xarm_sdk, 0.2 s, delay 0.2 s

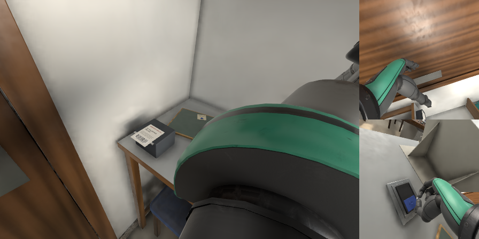R -172 -632 969, 1 0 -100, -41 91 0, 0, tips 18 37 106, 20 56 108, 6 45 64, -10 43 57, -22 41 51. L 346 221 1103, 21 -91 36, -98 -19 8, 96, tips 15 12 123, 21 -106 124, 4 -106 125, -13 -107 122, -28 -104 102. Base. Head -60 33. Camera 83 -77 1351, 37 -73 -58, -86 -50 8
right.set_servo_cartesian([-172.3, -632.0, 968.8, -179.9, 0.6, -156.1])
right.set_gripper_position(0)
right.move_thumb(17.8, 36.9, 106.0)
right.move_index(19.9, 56.1, 108.1)
right.move_middle(6.3, 45.2, 63.7)
right.move_ring(-9.7, 42.8, 56.6)
right.move_little(-21.7, 41.1, 51.1)
left.set_servo_cartesian([345.7, 220.6, 1103.3, 12.0, -68.3, 90.1])
left.set_gripper_position(850)
left.move_thumb(15.1, 12.0, 123.1)
left.move_index(21.1, -105.7, 124.2)
left.move_middle(4.0, -106.2, 125.3)
left.move_ring(-12.6, -106.9, 121.5)
left.move_little(-28.1, -104.4, 102.2)
base.move(0.0, 0.0, 0.0)
head.move(-60.0, 33.0)

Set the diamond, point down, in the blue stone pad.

right.set_servo_cartesian([-168.5, -632.6, 934.0, -179.9, 0.6, -156.1])
right.move_thumb(18.8, 44.7, 101.8)
right.move_index(20.6, 48.3, 103.6)
right.move_middle(6.3, 45.2, 63.6)
right.move_ring(-9.8, 43.0, 56.5)
right.move_little(-21.4, 41.1, 51.0)
left.set_servo_cartesian([345.8, 220.3, 1103.6, 12.0, -68.3, 90.0])
base.move(0.1, -0.1, 0.0)
head.move(-59.9, 33.0)
